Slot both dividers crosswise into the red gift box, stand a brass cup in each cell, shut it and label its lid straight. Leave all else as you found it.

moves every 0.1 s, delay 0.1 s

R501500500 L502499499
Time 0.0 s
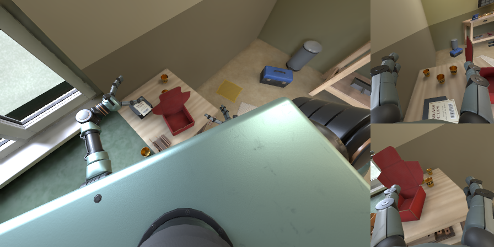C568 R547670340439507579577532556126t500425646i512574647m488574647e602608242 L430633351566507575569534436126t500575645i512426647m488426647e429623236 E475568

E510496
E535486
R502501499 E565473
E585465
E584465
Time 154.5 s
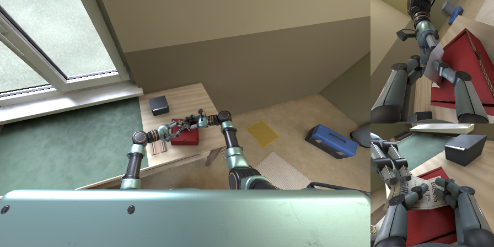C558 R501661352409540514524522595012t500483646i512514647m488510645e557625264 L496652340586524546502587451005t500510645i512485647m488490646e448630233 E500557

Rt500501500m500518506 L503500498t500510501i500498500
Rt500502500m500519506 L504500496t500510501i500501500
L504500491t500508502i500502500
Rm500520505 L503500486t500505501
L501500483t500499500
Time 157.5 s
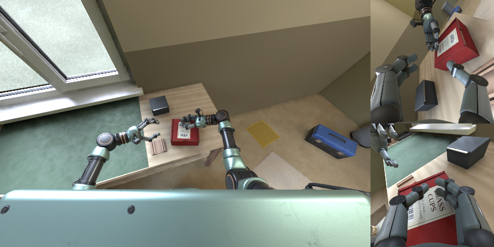C558 R502658351410541514525522594012t500485646i512514647m488514647e559626262 L460646333586524546502587451059t500539646i512463647m488462646e408622226 E500557

R507510499 L501500499
R500508499
R500502498
R500496498
R500492491
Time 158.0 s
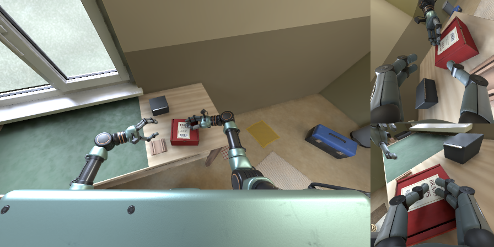C558 R505660351410541514525522594012t500485646i512514647m488513646e560626263 L459646334586524546502587451059t500539646i512463647m488462646e407622227 E500557

R500492473
R501499464
R501507476
R501510493
R501508501
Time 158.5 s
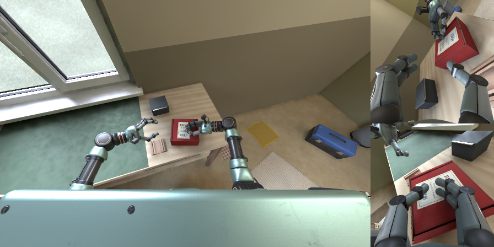C558 R504660341410541514525522594012t500485646i512514647m488514646e559629252 L460645334586524546502587451059t500539646i512463647m488462646e407622227 E500557

R501502501
R501495499
R494491498m500504502
R477491499m500502501
R469498499
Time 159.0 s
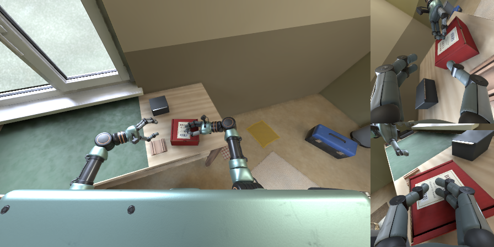C558 R503659340410541514525522594012t500485646i512514647m488514646e558629252 L460646334586524546502587451059t500539646i512463647m488462646e407622227 E500557

R481506499
R495510499
R503508499
R503502499 L502499499
R502496498
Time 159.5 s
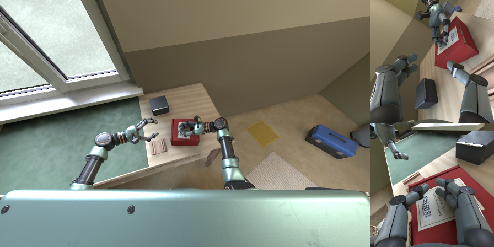C558 R495661341410540514524522594012t500485646i512514647m488513646e552628252 L460646334586524546502587451059t500539646i512463647m488462646e407622227 E500557

R502492491
R501493473
R501499465
R501506476
R501510493
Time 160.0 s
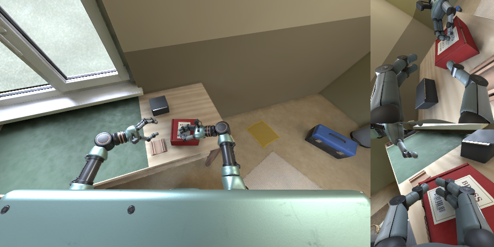C558 R495659331410541514525522594012t500485646i512514647m488514647e550629242 L460645334586524546502587451059t500539646i512463647m488462646e407622227 E500557

R501509500
R501502501
R502495499
R508491498
R525492499m500501500
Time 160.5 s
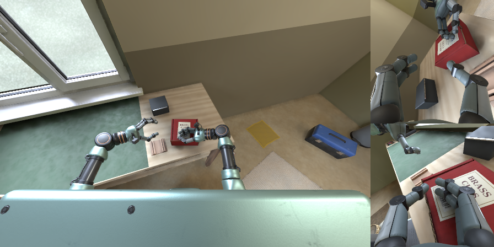C558 R495661330410541514524522594012t500485646i512514647m488513647e550629242 L460646334586524546502587451059t500539646i512463647m488462646e407622227 E500557

R533498499
R521507499
R507511499
R500508499
R500502499
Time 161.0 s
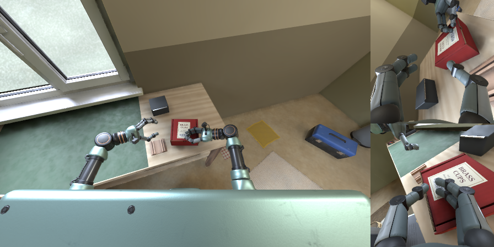C558 R504661330410540514524522594012t500485646i512514647m488513646e559630242 L459646334586524546502587451059t500539646i512463647m488462646e407622227 E500557

R500495498
R500491499
hold
R501498499
hold
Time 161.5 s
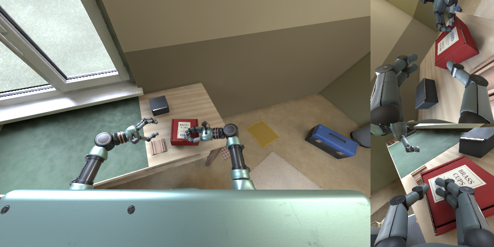C558 R504659330410541514524522594012t500485646i512514647m488514646e559630242 L459646334586524546502587451059t500539646i512463647m488462646e407622227 E500557

hold
hold
hold
L502500498
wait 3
R507497499t500494500i500506500m500507500
R516494500t500486500i500514500m500514500
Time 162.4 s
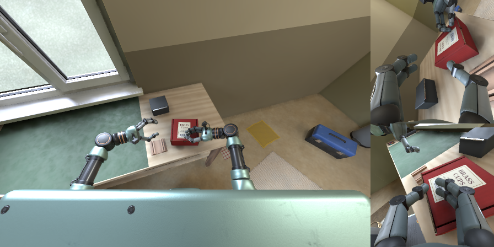C558 R504659330410541514524522594012t500485646i512514647m488514646e559630242 L460646334586524546502587451059t500539646i512463647m488462646e407622227 E500557

R529490502
R540486503
R545483504
R547482504
R546483503
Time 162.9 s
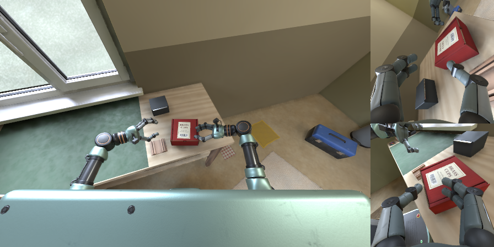C558 R523652332410541514524522594039t500471646i512528647m488527646e580628244 L460646334586524546502587451059t500539646i512463647m488462646e407622227 E500557

R542485503
R532488502
R521493501
R510497500
hold
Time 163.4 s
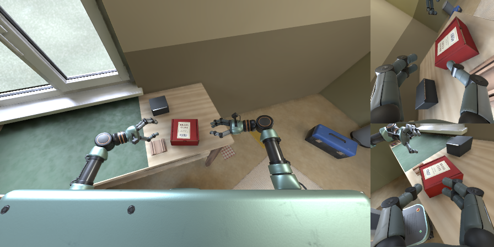C558 R539645334410541514524522594040t500471646i512528647m488528646e594623245 L459646334586524546502587451059t500539646i512463647m488462646e407622227 E500557

hold
hold
hold
hold
hold
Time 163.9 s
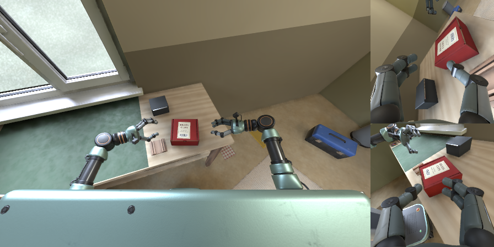C558 R540645334410541514524522594040t500471646i512528647m488528646e594623245 L460646334586524546502587451059t500539646i512463647m488462646e407622227 E500557

hold
hold
hold
hold
hold
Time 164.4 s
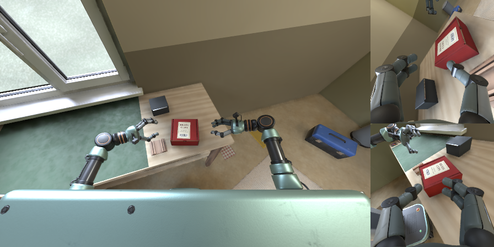C558 R540645334410541514524522594040t500471646i512528647m488528646e594623245 L460646334586524546502587451059t500539646i512463647m488462646e407622227 E500557

done
